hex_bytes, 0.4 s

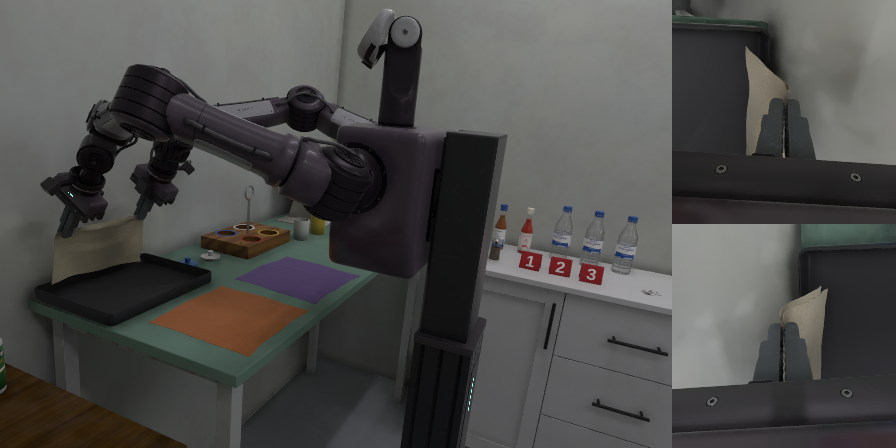R -472 331 1230, -45 87 21, 79 50 -36, 2. L -561 331 1038, -46 86 21, -78 -50 36, 2. Base. Camera 489, 2 25 97, 100 -8 0

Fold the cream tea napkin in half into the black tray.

80B7FC805800800800FFF7EF8018098077FD7FEFFF800800800
